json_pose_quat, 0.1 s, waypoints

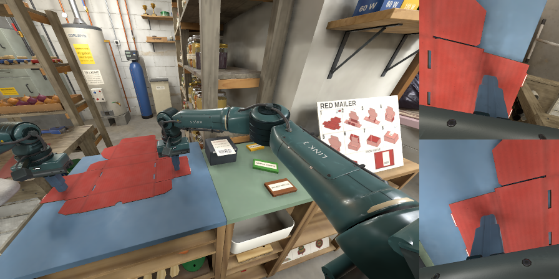R 563 -50 23, 0 0 -100, 7 100 0, 0. L 589 332 24, 1 0 -100, 7 100 0, 0. Base. Camera 114 -30 407, 81 -29 -51, -34 -94 0
{"right": {"position": [0.563, -0.050, 0.023], "rotation": [0.001, -0.037, -0.999, -0.001], "gripper": 0.000}, "left": {"position": [0.589, 0.332, 0.024], "rotation": [0.003, 0.033, 0.999, -0.002], "gripper": 0.000}, "base": [0.000, 0.000, 0.000]}

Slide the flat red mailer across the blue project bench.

{"right": {"position": [0.563, -0.050, 0.010]}, "left": {"position": [0.589, 0.331, 0.011]}, "base": [0.000, 0.000, 0.001]}
